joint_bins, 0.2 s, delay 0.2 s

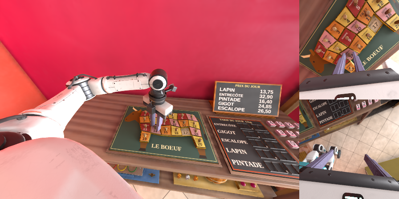R joints -5 115 31 109 -57 103 -149, 335 -382 269, 0 0 -100, 0 -100 0, 128. L joints 74 49 -71 113 83 -100 51, 418 215 45, 0 0 -100, -19 -98 0, 28. Torso joints 264. Base. Head 36 38. Camera 140 51 466, 64 46 -62, 59 -81 0

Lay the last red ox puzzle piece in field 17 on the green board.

128 128 128 128 128 128 128 255 127 150 135 134 131 128 125 56 128 128 128 128 128 128
